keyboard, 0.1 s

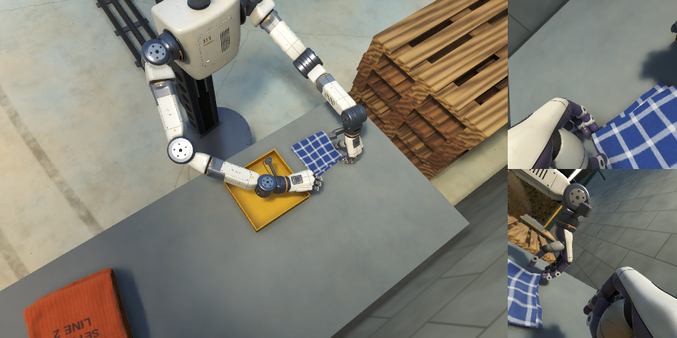R 261 1119 445, 66 74 12, 73 -67 13, 0, tips 21 44 80, 18 48 125, 6 44 75, -10 41 66, -22 39 60. L 391 1167 592, -18 95 25, -54 -31 78, 35, tips 15 -22 124, 21 -71 125, 4 -72 125, -12 -73 121, -27 -75 109. Base. Camera 2006, 2 91 40, 100 -2 0

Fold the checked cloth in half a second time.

L> d1
